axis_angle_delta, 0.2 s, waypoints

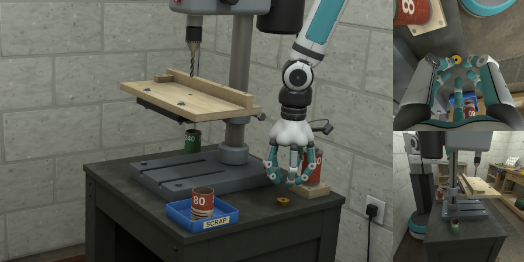R 449 241 74, 0 0 -100, -6 100 0, 35, tips 0 -25 147, 24 -8 146, 15 20 147, -16 21 146, -24 -8 147. Camera -208 1484 575, 58 -77 -28, -79 -61 5

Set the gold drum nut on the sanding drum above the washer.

position: 0.0 0.8 -0.9; rotation: 0.01 -0.08 1.00 5.0; gripper: 3.5; index: 0.0 0.0 0.0; middle: 0.0 0.0 0.0; ring: 0.1 0.0 0.0; little: 0.0 0.0 0.0
